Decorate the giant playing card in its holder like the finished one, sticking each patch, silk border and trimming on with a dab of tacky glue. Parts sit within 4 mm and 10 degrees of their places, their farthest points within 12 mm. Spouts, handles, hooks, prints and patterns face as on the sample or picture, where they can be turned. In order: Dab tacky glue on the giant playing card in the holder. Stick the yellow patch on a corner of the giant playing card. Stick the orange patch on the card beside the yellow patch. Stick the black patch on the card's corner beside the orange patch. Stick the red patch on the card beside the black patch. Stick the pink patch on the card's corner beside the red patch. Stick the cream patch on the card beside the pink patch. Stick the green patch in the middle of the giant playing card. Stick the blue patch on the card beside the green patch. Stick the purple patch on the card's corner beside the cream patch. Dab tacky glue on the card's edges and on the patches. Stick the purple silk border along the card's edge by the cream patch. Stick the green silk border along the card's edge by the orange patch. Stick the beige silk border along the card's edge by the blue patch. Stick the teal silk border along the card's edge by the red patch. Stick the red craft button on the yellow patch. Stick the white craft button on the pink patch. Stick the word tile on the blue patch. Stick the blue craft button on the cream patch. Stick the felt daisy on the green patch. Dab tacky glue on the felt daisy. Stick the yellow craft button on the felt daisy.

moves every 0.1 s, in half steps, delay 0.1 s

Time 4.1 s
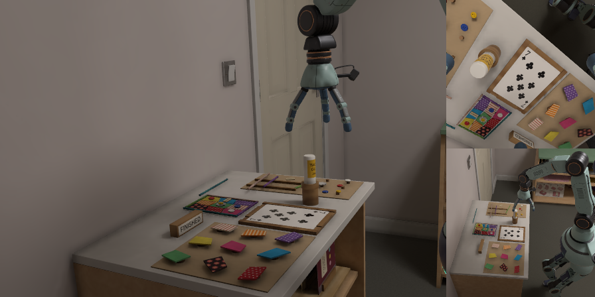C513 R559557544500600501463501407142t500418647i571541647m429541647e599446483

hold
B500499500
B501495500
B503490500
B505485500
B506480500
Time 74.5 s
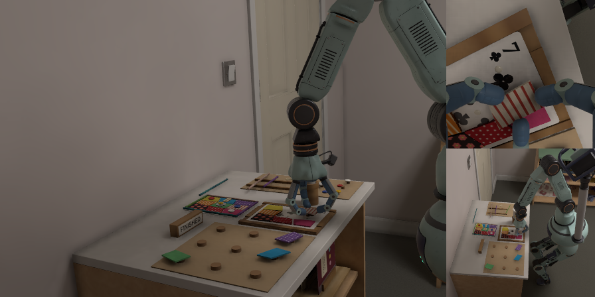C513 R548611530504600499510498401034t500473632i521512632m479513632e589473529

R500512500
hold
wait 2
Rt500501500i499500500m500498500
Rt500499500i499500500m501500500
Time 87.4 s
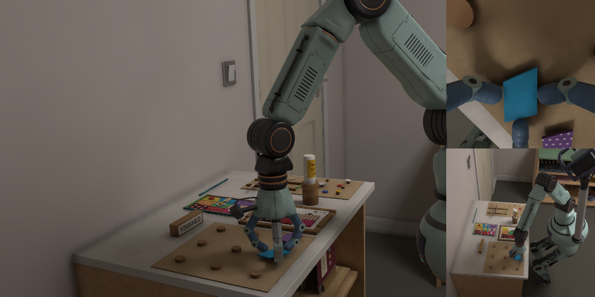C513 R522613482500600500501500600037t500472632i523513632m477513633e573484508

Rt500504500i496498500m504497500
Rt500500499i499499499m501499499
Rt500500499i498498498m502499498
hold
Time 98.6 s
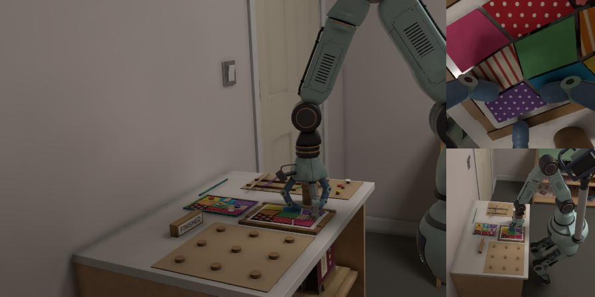C513 R549613540500600500492500600046t500468633i527516633m473515633e590473532

hold
hold
R500488500t500499501i501501501m498501501
R500472500
R502448500500498500500
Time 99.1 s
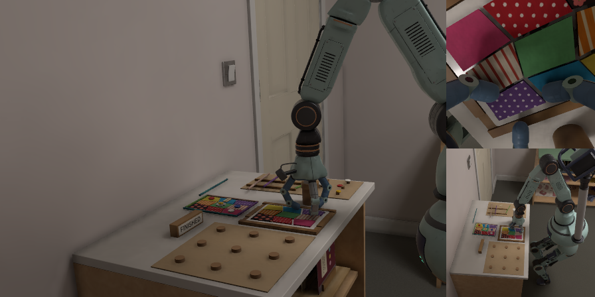C513 R549610540499600500492500600048t500468633i528516633m472516633e592472531

R501428504500494500500
R502410512500486500500
R504400519500478498500
R505400523500472498500
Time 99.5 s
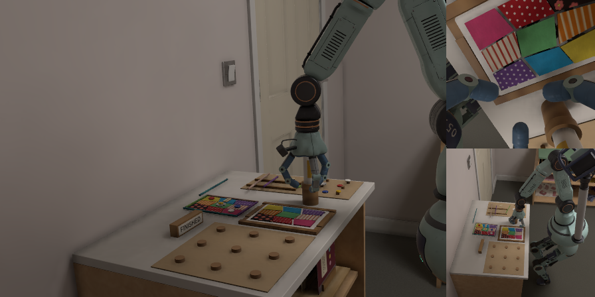C513 R549591542499600500482499598049t500468634i528516634m471516634e608465528

R505408527500470500500
R507426537500472500500
R510450550500474498500
R512474562500476498500
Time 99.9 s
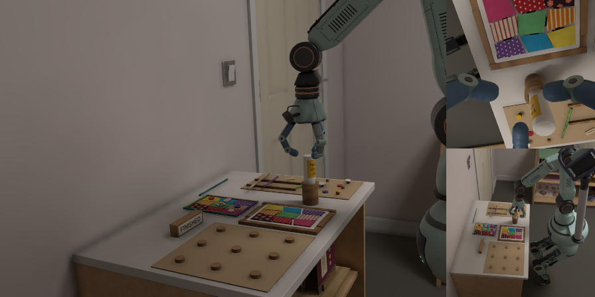C513 R551575550499600500462499592049t500468634i528516634m471516634e619463525

R513492568500478498500
R513500558500482498500
R508500543502486500500
R503500523
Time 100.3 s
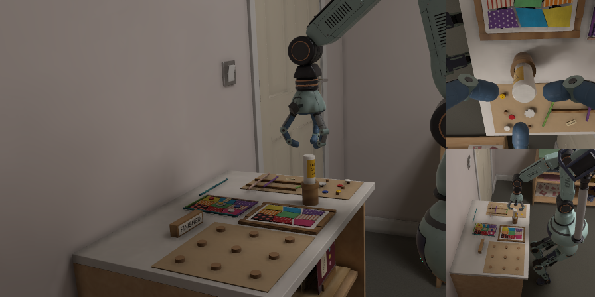C513 R554574563500600500449500586049t500468634i528516634m471516634e617463526

hold
hold
hold
R502520500
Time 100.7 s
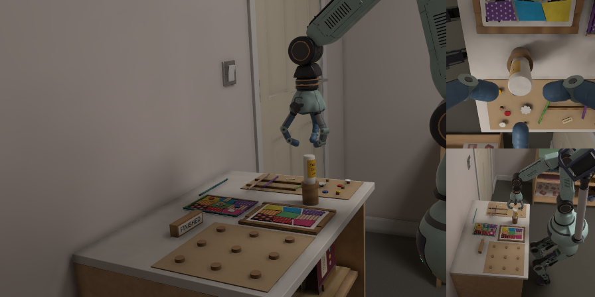C513 R554574563500600501449499586049t500468634i528516634m471516634e617463526

R502540500
R500554500
R498556500
R500552498
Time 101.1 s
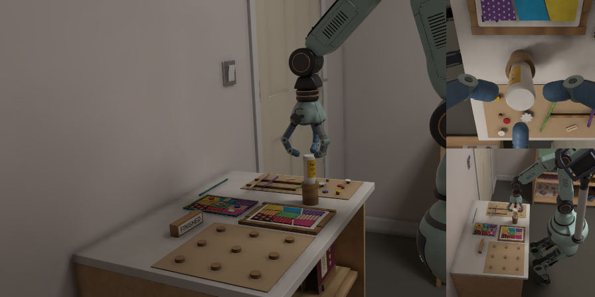C513 R554584563500600501449499586049t500468634i528516634m471516634e611465529

R500542498
R500524500
R500510500
hold
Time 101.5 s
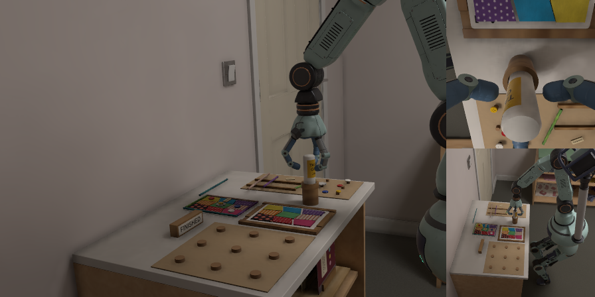C513 R554590563500600501449499586049t500468634i528516634m471516634e607466531

hold
Rt500505499i496497499m504498499
hold
Rt500504499m504498499
Ri495497499m505497499
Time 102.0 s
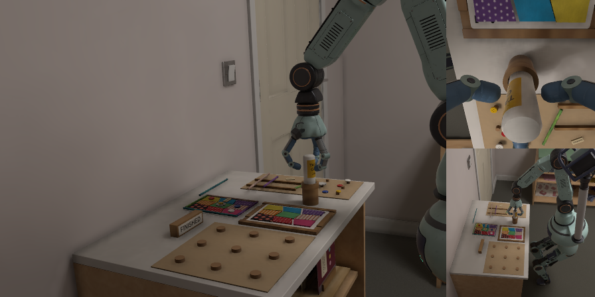C513 R554590563500600501449499586042t500472633i525514633m474515633e607466531

Rt500507500i495498500m505497500
Ri495498500
Rt500505500i496498500m504497500
Rt500503500i496497500m505497500
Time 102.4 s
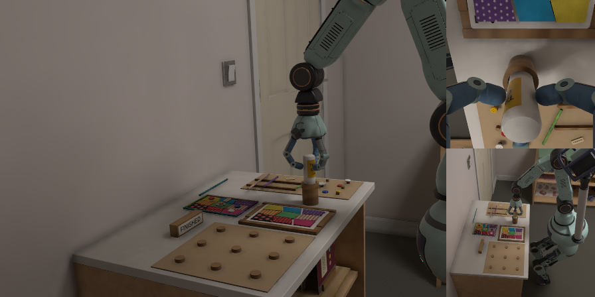C513 R554590563500600501449499586031t500478633i520512633m479512633e607466531

Rt500497500i500499500
Rt500499499i498498499m502499499
Rt500502498i495497497m504498497
Ri494497496m505498496
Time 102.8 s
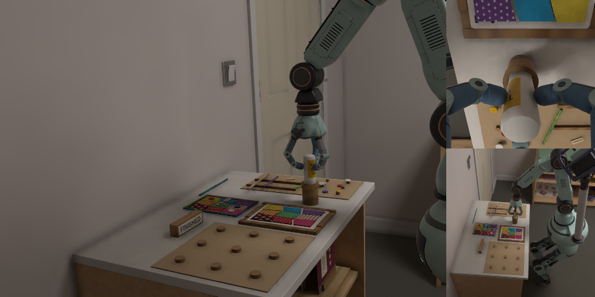C513 R554590563500600501449499586029t500476633i520511633m481510633e607466531

Rt500503498
hold
Rm504498498
Ri495498498
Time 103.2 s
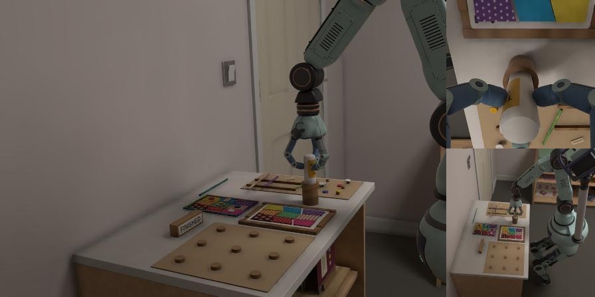C513 R554590563500600501449499586027t500477632i519510632m482510632e607466531

hold
R500496500
R500480500
R500462500
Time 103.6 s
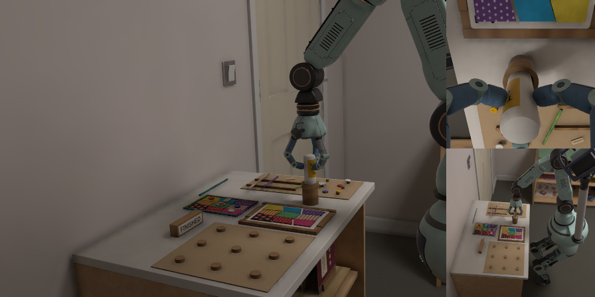C513 R554590563500600501449499586028t500477632i519511632m482510632e608466531

R500448500
R500440498
R500444488t500503499i494497497m505498498
R500456472t500504498i493497496m506498497
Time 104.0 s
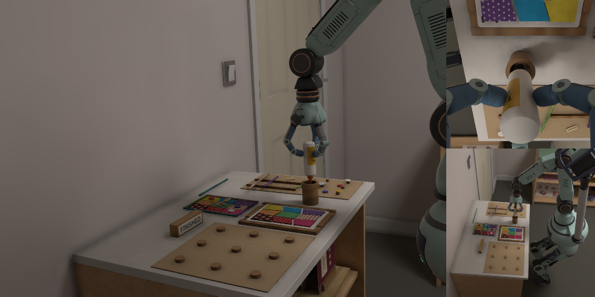C513 R554578563499600501449499586028t500477632i519511632m482510632e616463526

R499480449
R497504429m507497496
R497524413i493496496
R498534407
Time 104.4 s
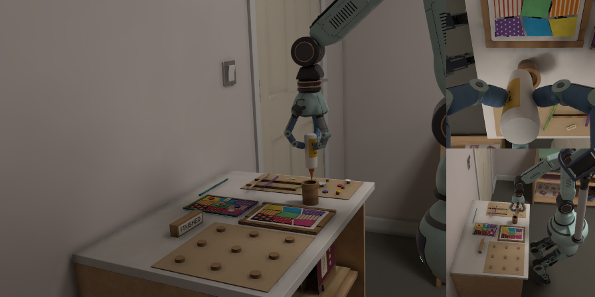C513 R553576551500600501449499586027t500478632i519511632m482510632e620462524

R498538405
R500540409
R499542431
R500544456
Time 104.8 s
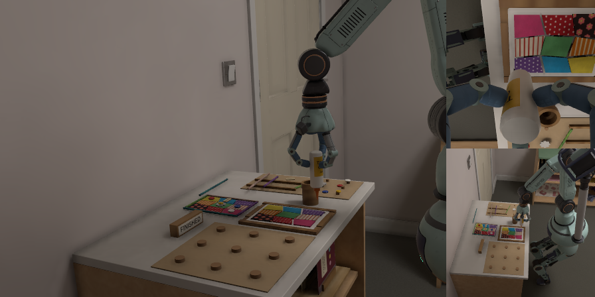C513 R553584531500600502449498586027t500478632i519510632m482510632e617463526

R499538480
R501530494
R500518498
R500504500t500503499i494497497m505498498
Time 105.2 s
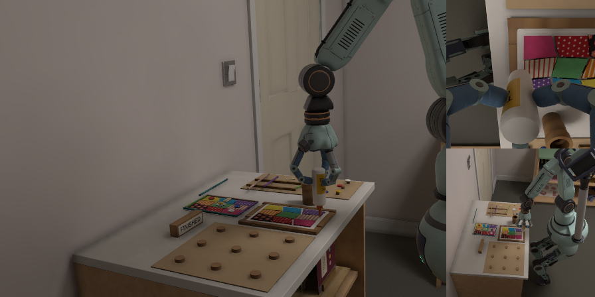C513 R553591527500600501449499586027t500478632i519510632m482510632e612464526

R500486500t500502499i495498497m504499498
R496474503
R474480515
R456494527i495498498
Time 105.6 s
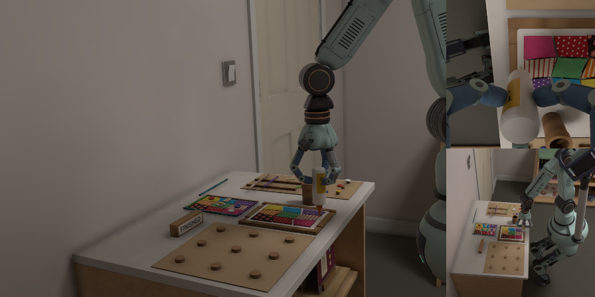C513 R552588527499600501449499586027t500477632i519511632m482510632e613464526

R465510522
R487520508i494497497m505498497
Rt500503498m506498497
Rt500504498i493496496m506497497
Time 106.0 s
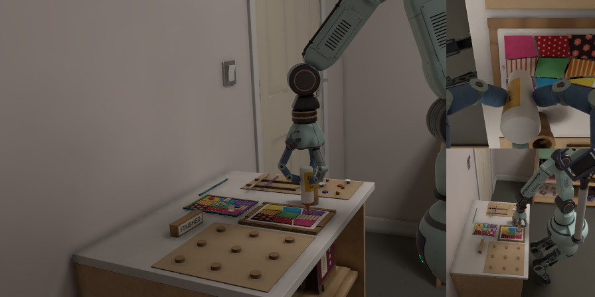C513 R546591531500600500449500586027t500477632i519511632m482510632e607465527

R500490500
R497480494
R484484470
R475496448
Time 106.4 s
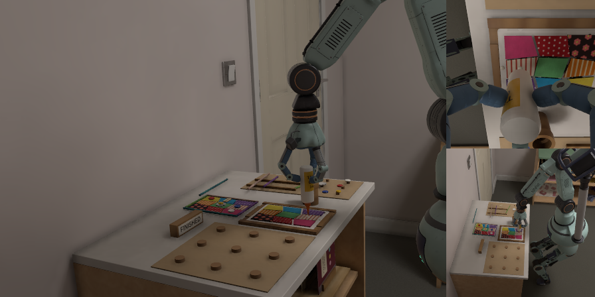C513 R546588530499600501449499586027t500478632i519510632m482510632e609465526

R479512459
R492520485
R498514498
R500502500
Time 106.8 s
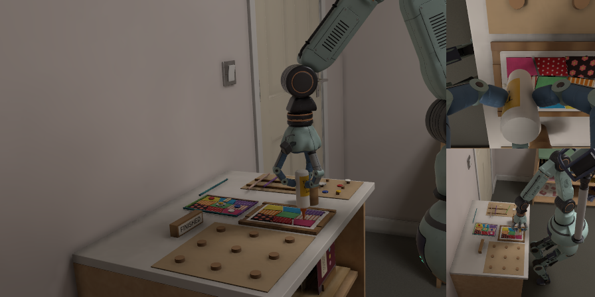C513 R542591523500600501449499586027t500478632i519510632m482510632e604466525

R498490500
R492480501
R471478504
R449482505
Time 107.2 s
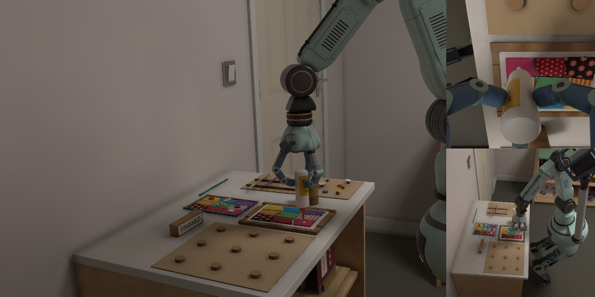C513 R541588523499600501449499586027t500478632i519510632m482510632e605466525

R437496506
R439512506
R459524505
R484528502
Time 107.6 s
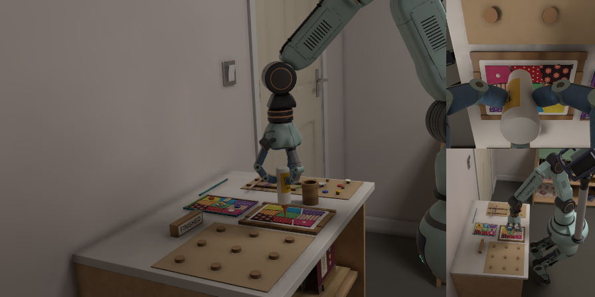C513 R528589524500600501449499586027t500478632i519510632m482510632e595470526

R498518500
R500504500
R502486502
R501474504
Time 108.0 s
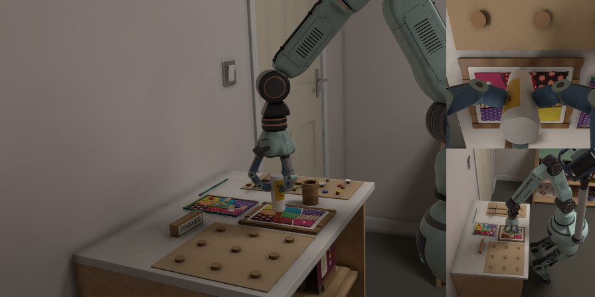C513 R527591524500600501449499586027t500478632i519510632m482510632e594470526

R502480502
hold
R500500500
hold
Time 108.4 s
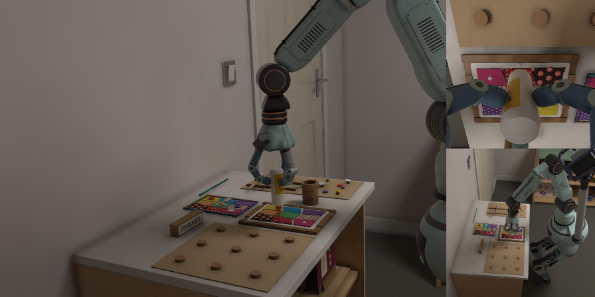C513 R527588525499600501449499586027t500478632i519510632m482510632e595470526

R503498504
R513492522
R525488544
R531498555
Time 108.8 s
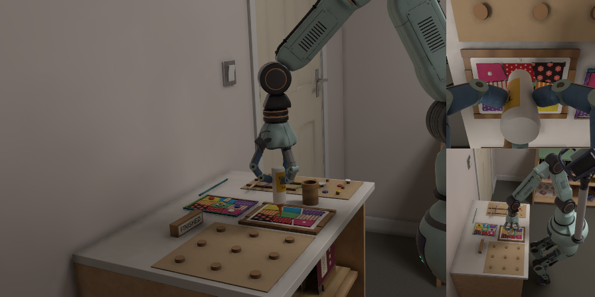C513 R530587529499600501449499586027t500478632i519510632m482510632e598469527

R529510552
R518520533
R508522515
R501514504
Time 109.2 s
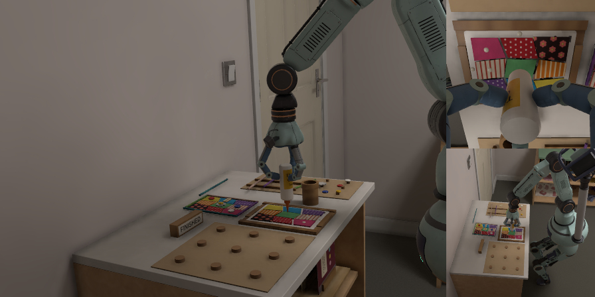C513 R535590537499600500449499586027t500478632i519510632m482510632e599469528

hold
R498490500
R492478503
R476476515
